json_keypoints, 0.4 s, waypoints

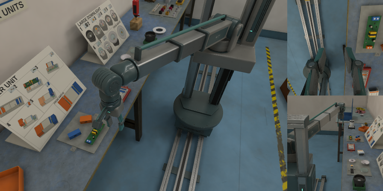R 831 -330 162, 0 1 -100, -1 -100 -1, 37. Base. Camera 1201 -77 780, -65 -24 -72, -34 94 0
{"arm": {"points": [831.1, -331.1, 282.2, 831.3, -301.5, 162.4, 831.0, -358.7, 162.0]}, "base": [0.0, 0.0, 0.000]}

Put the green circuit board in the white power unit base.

{"arm": {"points": [807.6, -454.9, 201.1, 807.9, -425.8, 81.3, 807.4, -483.0, 81.0]}, "base": [-0.1, 0.0, 0.000]}
